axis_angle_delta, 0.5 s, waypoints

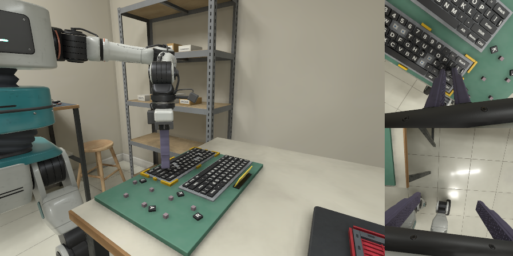R 415 -148 1018, 0 0 -100, 0 -100 0, 128. L 416 308 803, 0 0 -100, 74 -67 0, 15. Base. Camera 831 -72 1049, -61 75 -24, 77 63 0

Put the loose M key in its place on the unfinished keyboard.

right position: 0.0 0.0 0.0
left position: -2.3 5.7 -0.4; rotation: 0.00 0.01 1.00 41.3; gripper: 0.0
base: 0.0 0.0 0.0
